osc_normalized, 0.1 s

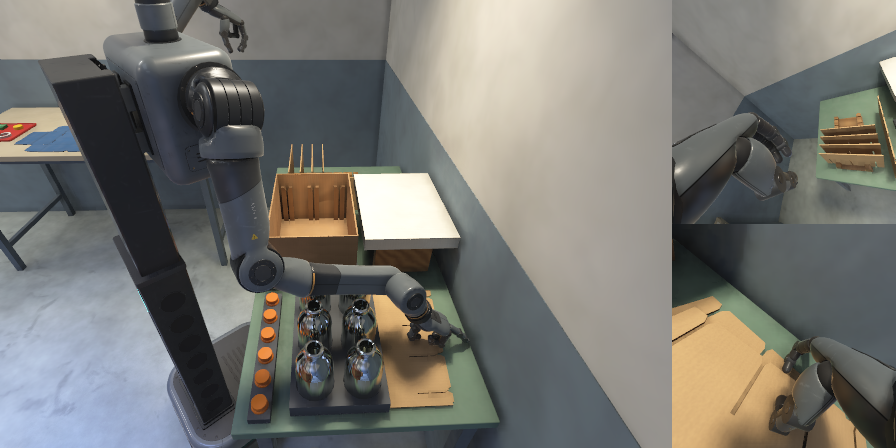R 379 -523 7, -9 6 -99, 79 -60 -11, 72, tips 17 24 108, 26 73 109, 6 153 101, -13 40 67. L 408 449 567, 0 0 -100, -100 0 0, 22, tips 17 -28 123, 25 -66 124, 6 -66 125, -13 -40 67. Base. Camera -174 -799 832, 51 61 -61, 77 -64 1

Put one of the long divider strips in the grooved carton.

[-0.001, 0.000, 0.007, 0.000, 0.000, 0.000, -0.47, 0.000, 0.000, 0.000, 0.000, 0.000, 0.000, 0.000, 0.000, 0.000, 0.000, 0.000, 0.000, 0.000, 0.000, 0.000, 0.000, 0.000, 0.000, 0.53, 0.000, 0.000, 0.000, 0.000, 0.000, 0.000, 0.000, 0.000, 0.000, 0.000, 0.000, 0.000, 0.000, 0.000, 0.000]
